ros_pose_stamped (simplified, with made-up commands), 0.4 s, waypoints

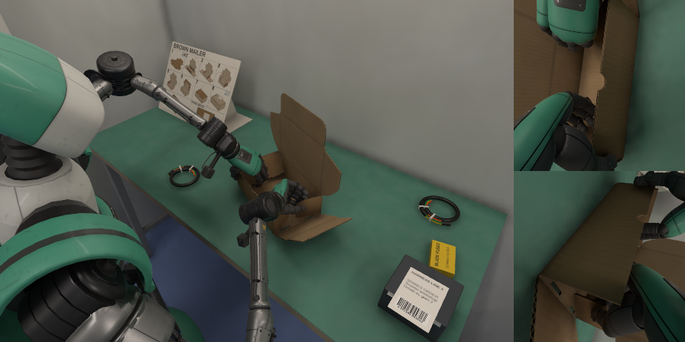R 570 -94 45, 77 -29 -57, 29 95 -9, 0, tips 13 41 123, 16 53 125, 3 52 125, -13 50 121, -28 50 109. L 514 95 44, 13 40 -91, -68 70 21, 52, tips 15 -14 124, 21 -81 126, 4 -81 125, -13 -77 122, -28 -78 110. Base. Camera 150 -533 668, 42 65 -63, 82 -57 -5
right_pose: {position: {x: 0.5698, y: -0.0936, z: 0.0447}, orientation: {x: 0.107, y: 0.880, z: -0.108, w: 0.449}}
right_gripper: {position: 0.0000}
right_thumb: {thumb_x: 0.0132, thumb_y: 0.0407, thumb_z: 0.1229}
right_index: {index_x: 0.0165, index_y: 0.0530, index_z: 0.1248}
right_middle: {middle_x: 0.0033, middle_y: 0.0517, middle_z: 0.1249}
right_ring: {ring_x: -0.0126, ring_y: 0.0499, ring_z: 0.1214}
right_little: {little_x: -0.0278, little_y: 0.0499, little_z: 0.1089}
left_pose: {position: {x: 0.5144, y: 0.0946, z: 0.0440}, orientation: {x: -0.347, y: 0.913, z: 0.166, w: 0.136}}
left_gripper: {position: 0.0522}
left_thumb: {thumb_x: 0.0151, thumb_y: -0.0141, thumb_z: 0.1244}
left_index: {index_x: 0.0210, index_y: -0.0815, index_z: 0.1259}
left_middle: {middle_x: 0.0036, middle_y: -0.0809, middle_z: 0.1251}
left_ring: {ring_x: -0.0131, ring_y: -0.0772, ring_z: 0.1217}
left_little: {little_x: -0.0278, little_y: -0.0782, little_z: 0.1095}
base: {forward: 0.0000, left: 0.0000, turn_left: 0.000}

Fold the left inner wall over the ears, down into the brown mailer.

right_pose: {position: {x: 0.5695, y: -0.0944, z: 0.0342}, orientation: {x: 0.107, y: 0.881, z: -0.112, w: 0.447}}
right_thumb: {thumb_x: 0.0195, thumb_y: 0.0703, thumb_z: 0.1071}
right_index: {index_x: 0.0198, index_y: 0.0361, index_z: 0.1173}
right_middle: {middle_x: 0.0052, middle_y: 0.0417, middle_z: 0.1199}
right_ring: {ring_x: -0.0120, ring_y: 0.0471, ring_z: 0.1200}
right_little: {little_x: -0.0276, little_y: 0.0505, little_z: 0.1089}
left_pose: {position: {x: 0.5156, y: 0.0965, z: 0.0407}, orientation: {x: -0.352, y: 0.910, z: 0.170, w: 0.138}}
left_gripper: {position: 0.0516}
left_thumb: {thumb_x: 0.0150, thumb_y: -0.0141, thumb_z: 0.1244}
left_index: {index_x: 0.0210, index_y: -0.0814, index_z: 0.1259}
left_middle: {middle_x: 0.0040, middle_y: -0.0804, middle_z: 0.1250}
left_ring: {ring_x: -0.0133, ring_y: -0.0766, ring_z: 0.1221}
left_little: {little_x: -0.0278, little_y: -0.0784, little_z: 0.1095}
